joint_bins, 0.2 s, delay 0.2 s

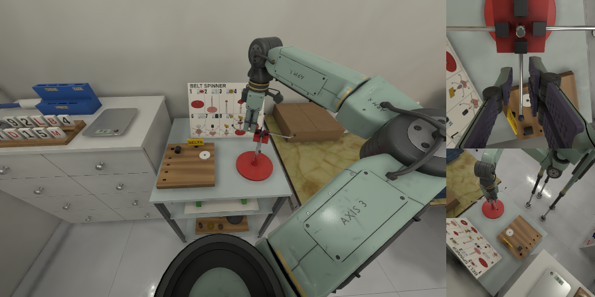R joints 69 114 -81 95 -63 95 138, 702 -133 236, 1 4 -100, -95 31 1, 19. Torso joints 575. Base. Head -3 45. Camera 237 -4 586, 70 -4 -71, -5 -100 0

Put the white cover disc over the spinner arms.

110 131 129 124 130 132 117 40 128 128 128 128 128 128
